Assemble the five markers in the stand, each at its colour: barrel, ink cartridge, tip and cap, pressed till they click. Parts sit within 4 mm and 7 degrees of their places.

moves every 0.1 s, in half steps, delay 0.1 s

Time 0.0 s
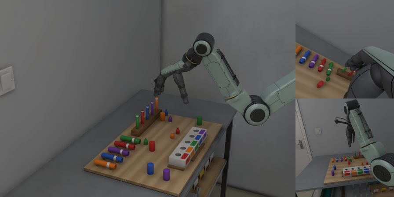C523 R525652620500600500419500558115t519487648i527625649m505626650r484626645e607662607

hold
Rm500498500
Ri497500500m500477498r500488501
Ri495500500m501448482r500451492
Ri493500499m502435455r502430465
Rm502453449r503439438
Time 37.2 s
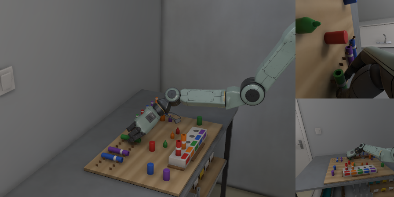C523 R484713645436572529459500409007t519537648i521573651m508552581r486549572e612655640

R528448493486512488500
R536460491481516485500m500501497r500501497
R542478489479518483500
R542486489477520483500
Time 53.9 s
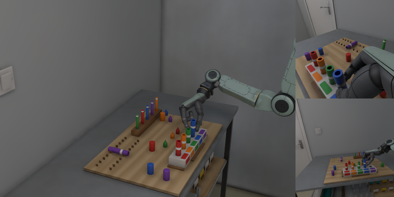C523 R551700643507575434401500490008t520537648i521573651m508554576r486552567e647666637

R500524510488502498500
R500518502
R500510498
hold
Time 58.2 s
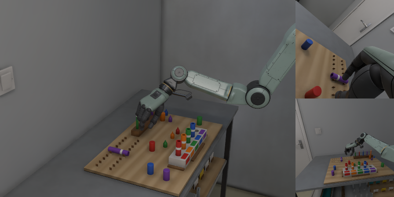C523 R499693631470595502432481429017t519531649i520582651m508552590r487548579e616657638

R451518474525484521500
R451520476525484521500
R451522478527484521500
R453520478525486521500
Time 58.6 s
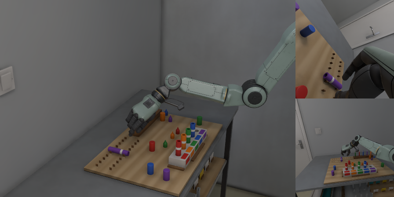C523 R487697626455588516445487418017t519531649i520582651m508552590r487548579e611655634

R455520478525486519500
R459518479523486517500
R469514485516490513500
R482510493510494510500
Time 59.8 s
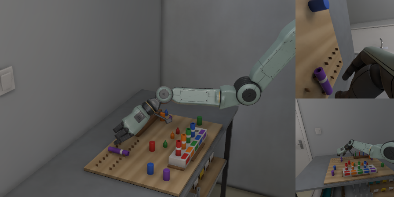C523 R472702620437572528459500409017t519531649i520582651m508552590r487548579e603650631

R500520500
R500540500
R500550500
R500550500
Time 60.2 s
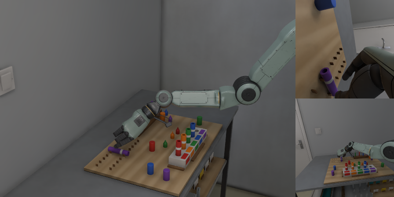C523 R472708620437572528459500409017t519531649i520582651m508552590r487548579e603650631

R500540500
R500526500
R500512500
hold
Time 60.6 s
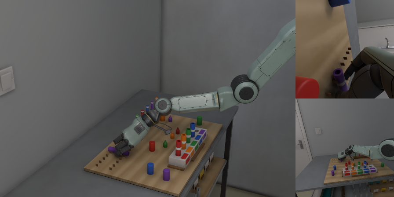C523 R472716620437572528459500409017t519531649i520582651m508552590r487548579e600648631

hold
Rt500502500i501496500
Rt500505500i501493500
Ri501493500
Rt500505500i501493500
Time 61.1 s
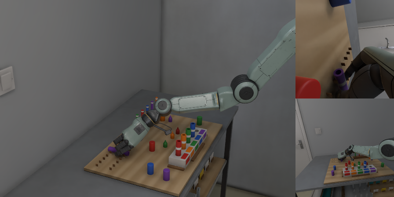C523 R472716620437572528459500409012t520534649i521577651m508552590r487548579e600648631

Rt500504500i500498499
Rt500504500
Rt500502499i501493498
Rt501506498i502488498m500500497r500500498
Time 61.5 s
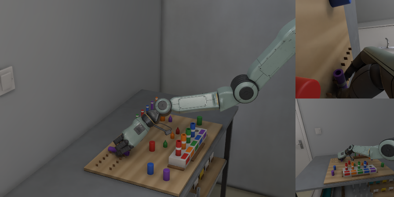C523 R472716620437572528459500409008t520537649i521576650m508553590r487548579e600648631

Rt501511497i503483496m500499496r500500496
hold
Rt501512496m500500496r500500496
R502498502m500500496r500500497
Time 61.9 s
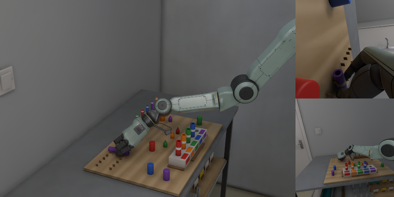C523 R472715620437572528459500409006t520537649i522574651m508552586r487548576e600648631

R502492502m500500496r500500497
R502476502t501512497m500500496r500501497
R504460502498502500500
R518448509492506494500m500500496r500501497
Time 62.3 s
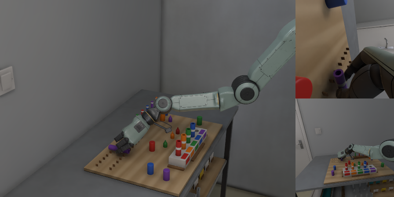C523 R472712620437572528459500409007t520537648i522573651m508552581r487549572e601649631

R539446517486512488500
R551458524481516485500m500501497r500501497
R557476528477518483500
R559484530475520483500
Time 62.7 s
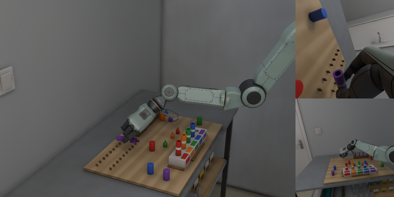C523 R480703623444579526452494413007t520537648i522573651m508552578r487550569e609654632

R561484530475520481500i501486496m500501499r499501499
R561484528475520481500
R561484530475520481500
R561486530477520481500
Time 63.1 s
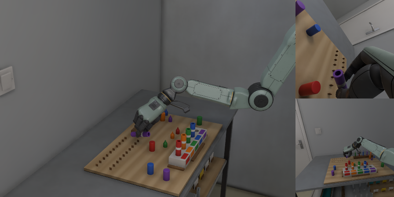C523 R496699629460590515437485424008t520537649i521573651m508554576r486551567e618658634

R559486530477520481500
R559486530475520481500
R561484530475520481500
R563486532475520481500
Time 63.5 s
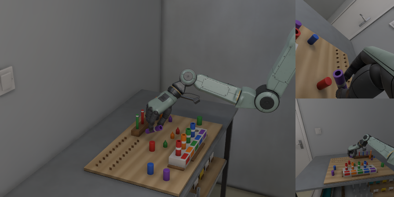C523 R510696635474597503424481438008t520537649i521573651m508554576r486551567e626661636

R561486532475518481500
R561486530477518481500
R561486530477520481500
R561488532475520479500
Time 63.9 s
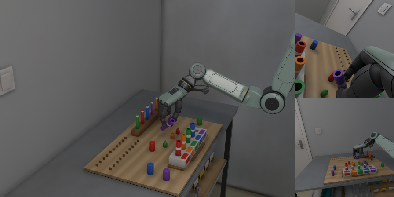C523 R525692641486598488413482453008t520537649i521573651m508554576r486551567e634663638

R561488532475520479500
R561488532475518481500
R561486532475518481500
R563488532475520481500
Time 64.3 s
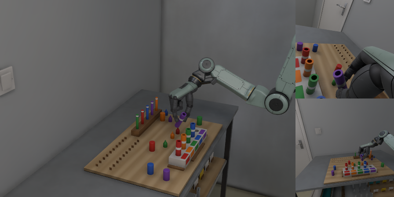C523 R539689647497596471405487470008t520537649i521573651m508554576r486551567e640665639

R563490530477520481500
R561494530477518481500
R555502528477516483500
R537518519486510488500
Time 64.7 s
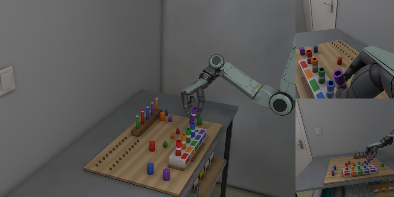C523 R553687653503589454401496486008t520537649i521573651m508554576r486551567e646666639

R520534509492504492500
R508530504
R500520502
hold
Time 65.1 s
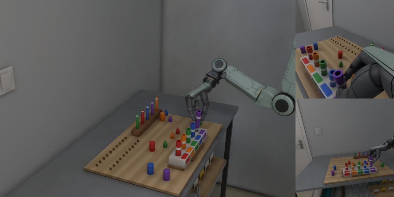C523 R557693654505586449401500490008t520537649i521573651m508554576r486551567e648666638

R500502500
hold
hold
R498506498
R498512498500502498500
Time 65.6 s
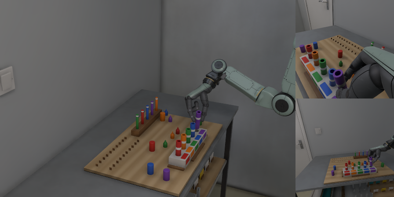C523 R557694654505586449401500490008t520537649i521573651m508554576r486551567e648666638

R498514498
R498510498
R500508496
R502506496
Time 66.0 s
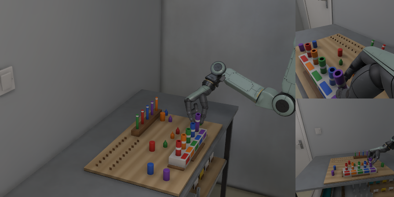C523 R557696654506586449400501490008t520537649i521573651m508554576r486551567e649666638

R502506500496500500500
R500508506490500500500
R498512514480500499500
R497516518472500497500
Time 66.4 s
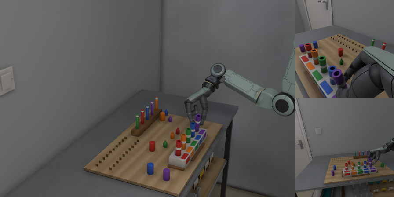C523 R557698654506583444400500490008t520537649i521573651m508554576r486551567e649666638

R497522520472500495500
R499526516478500497500
R500524508488500498500
R500520502
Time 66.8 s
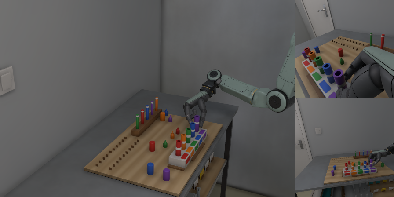C523 R556702657507570429401500490008t520537649i521573651m508554576r486551567e644665644

R500510498500500500500
hold
R500500500
hold
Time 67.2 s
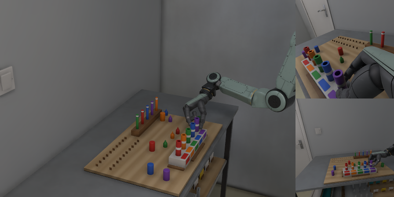C523 R556704657508570429401500490008t520537649i521573651m508554576r486551567e643665645

Rt501510497i502490497
Rt500503499i500497499
Rt500499500i500501500
hold
Rt500499500i500501500
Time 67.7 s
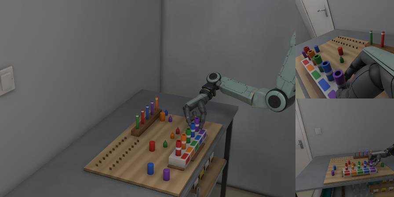C523 R556704657508570429401500490010t519535649i521574651m508554576r486551567e643665645

hold
Rt500497500i499503500
Rt500494500i499507499m500499503r500499503
Rt500495500i499506499m500497505r500499506
Rt500498500i500503499m500499509r500499507
R500498502t500501500r500499507
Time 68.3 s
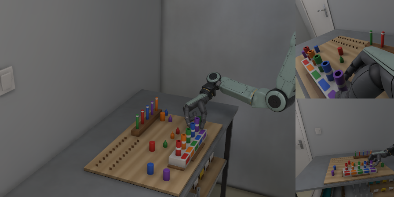C523 R556704657508570429401500490018t519530649i520580650m508553579r486550570e643665644

R500480506t500503500m500500505r501499506
R498458510m500499504r501499505
R498438514m499500503
R497424520m499500503
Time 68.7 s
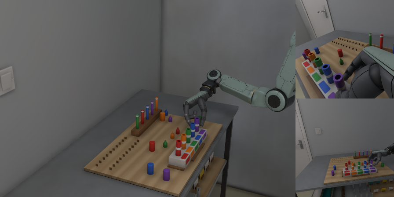C523 R556700658507570429400500490015t519532649i520581650m508552586r487549578e643664645

R487416524502502500500m500501502
R475418525508504498500
R455438524516510497500m500501501
R435462524524514497500
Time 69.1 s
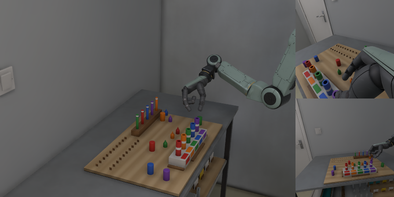C523 R554682663506572431400501492015t519532649i521581650m508552589r487549580e639663650

R425484521528518495500
R423500517530520495500
R421506517532520497500
R421508517532518499500
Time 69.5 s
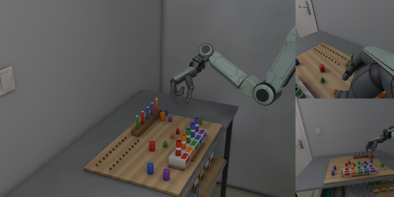C523 R540678668502583444400505504015t519532649i521581650m508552590r487549580e630660652

R421510517532518497500
R421510517534520497500
R420510515534520497500
R422510515532520497500
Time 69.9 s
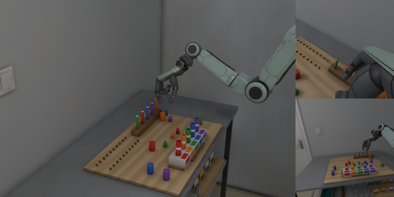C523 R520680674499595468402506521015t519532649i521581650m508552590r487549580e620657651

R422510515532520499500
R426510515530518499500
R442508510524514497500
R460508507518510499500
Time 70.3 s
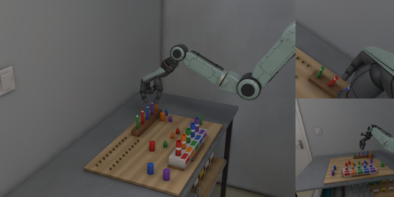C523 R505682678499599487406503534015t519532649i521581650m508552590r487549580e609652649

R476506505512506500500
R486504502508504500500
R494502502
hold
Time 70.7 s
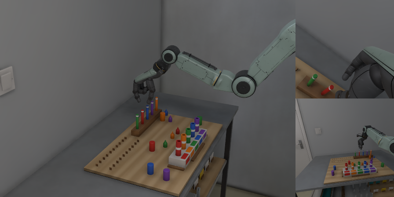C523 R496683681500600499409501541015t519532649i521581650m508552590r487549580e604649647

hold
hold
R498516494t500502500i500498500
R496530488t500506499i500495499m500500499r500500499
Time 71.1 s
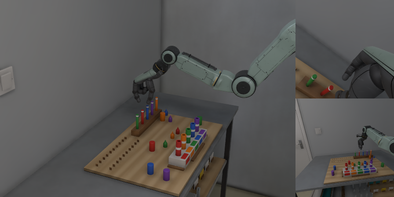C523 R496683681500600500409500541015t519532649i521581650m508552590r487549580e604649647

R498538486t500501500i499500500m500500501r500499500
R498538490t500502500i500499500m500500501
R500532496t501509498i501492498m500500498r500500498
R500522500t500499500i500500501m500500499r499500500
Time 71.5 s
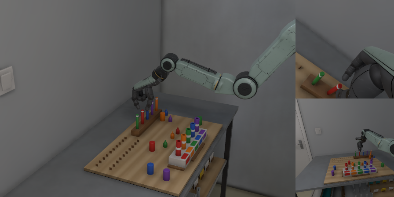C523 R495692678500600500409500541011t519535648i520579650m508552590r487548579e605650646

R500512502i500501501r500500501
Rm500500501
Rm500500501
hold
Rt500502500i500498500
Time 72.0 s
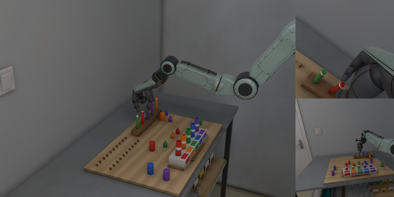C523 R495694678500600500409500541012t519534648i521578650m508552589r487548580e606650645

Rt500505500i500494500
hold
Rt500504500i500494500
Rt500503500i501494500
Rt500503500i501494500
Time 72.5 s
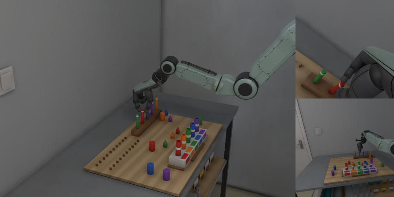C523 R495694679500600500409500541004t519539648i521572650m508552589r487548580e606650645

Rt500503500i501494500
Rt500501500i500497499
Rt501506498i501493497m500500498r500500498
Rt501512496i502489495m500500496r500500496
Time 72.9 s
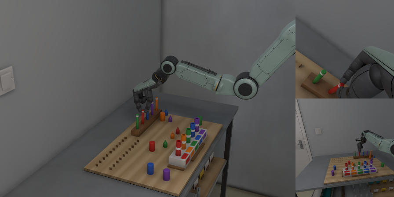C523 R495694679500600500409500541001t519540649i522568651m508552589r487548580e606650645

R500496500t501513496i502488496
R500478500i502488496m500500496r500500496
R500458498m500500496r500500497
R502438494m500500496r500500497
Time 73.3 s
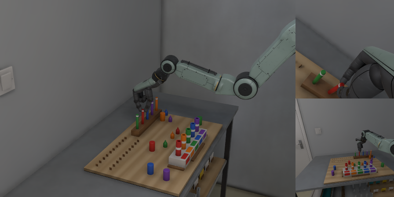C523 R495692679500600500409500541000t519541648i522567650m508552585r487548576e606650645

R508424486m500500496r500500497
R523436457
R538456429t502512497m500500496r500501497
R547472412
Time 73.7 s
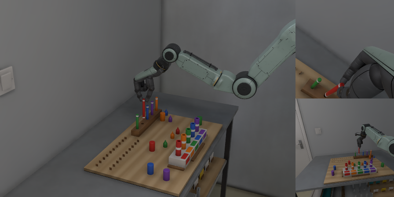C523 R496679676499600500409499541000t519541648i522567650m508552581r487548572e605650644

R549478408m500501497r500501497
R549482408
R549484408m500501498r499501498
R549484408
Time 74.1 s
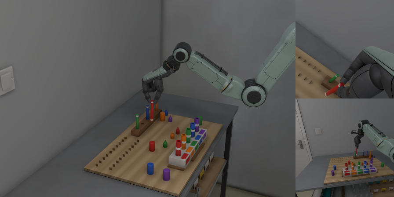C523 R507672654499600500409499541000t519542648i522567650m508553577r487549569e612655635

R549482408
R549482408r500502499
R549482406
R549482406
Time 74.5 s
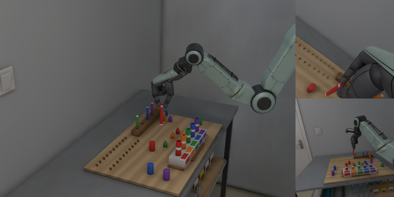C523 R518668634499600500409499541000t519542648i522567650m508554576r486551568e619659628

R549482408
R547484410
R545486416
R534498435
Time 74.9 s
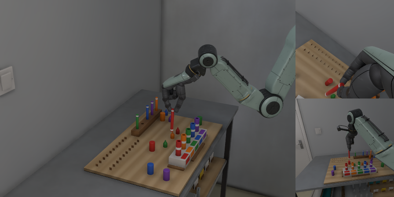C523 R528664614499600500409499541000t519542648i522567650m508554576r486552567e623660620

R523510457
R511516478
R504516492
Rt503512496
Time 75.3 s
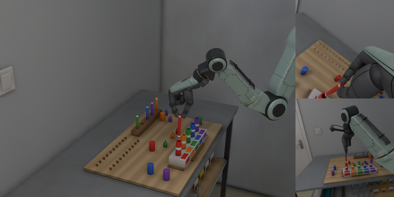C523 R533665603500600500409500541000t519542648i522567650m508554576r486552567e626661617

hold
hold
R500508502
R498516502
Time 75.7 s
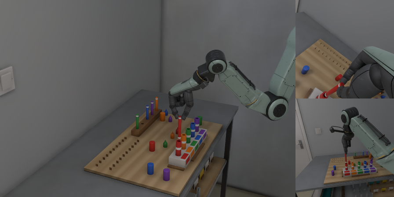C523 R533666603500600500409500541000t520542648i522567650m508554576r486552567e627661617

R500518500
R500514500
R500508500
hold
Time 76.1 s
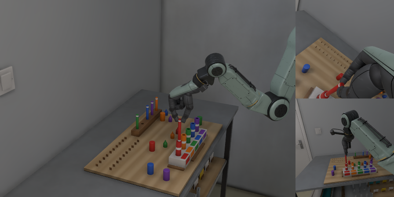C523 R533669603500600500409500541000t520542648i522567650m508554576r486552567e629662618

hold
hold
R500518500
R500538500
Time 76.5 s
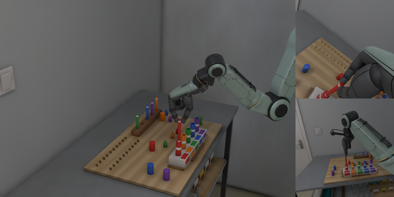C523 R533670603500600500409500541000t520542648i522567650m508554576r486552567e629662618

R500556502
R500564502
R500562502
R500552500
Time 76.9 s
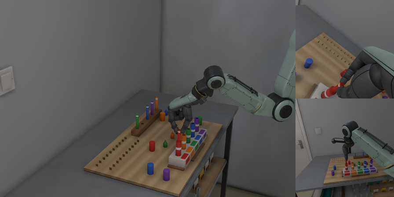C523 R533683604500600500409500541000t520542648i522567650m508554576r486552567e634664620

R502538500
R500526500
R500512500
hold
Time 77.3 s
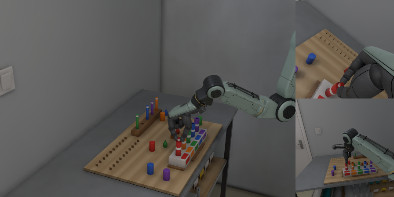C523 R533690604500600500409500541000t520542648i522567650m508554576r486552567e638665621

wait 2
Rt501506498i501494498
Rt500499500i500499500
Ri500501500
hold
Rt501500500i500501500
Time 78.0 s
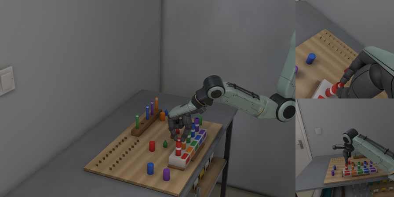C523 R533690604500600500409500541002t519540648i522568650m508554576r486552567e638665622

Rt501499500i500502500
Rt500495500i499506500m500500501r500500501
Rt500491500i499512499m500500502r500498505
Rt499494500i498512499m500499508r500499506
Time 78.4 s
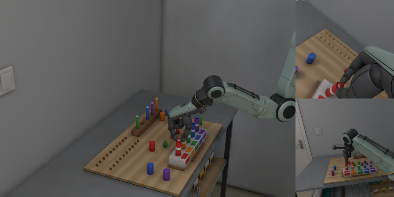C523 R533690604500600500409500541005t520538648i522570650m508554576r486552567e638665622

Rt500498500m500499506r500499506
Rt500502500i500501500m500499509r500499506
Ri500497501m500500506r500499505
Rm500500506r500498505
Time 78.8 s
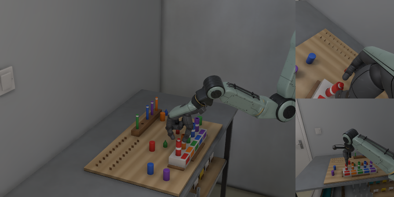C523 R533690604500600500409500541015t520533648i520582649m508552583r486550574e638665622

hold
hold
hold
R500490500
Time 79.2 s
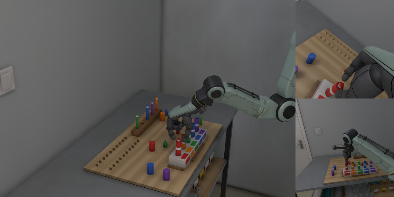C523 R533690604500600500409500541012t520534648i520578650m508552589r486548579e638665622

R500470500
R496454514
R491446540
R486458567
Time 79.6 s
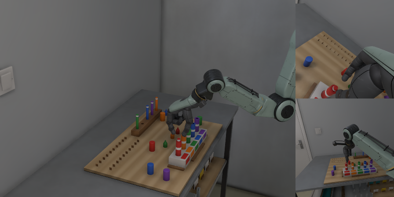C523 R533683606500600500409500541012t520534648i520578650m508552589r486548579e636664621

R483482589
R481500601
R480504603
R479504601502500500500
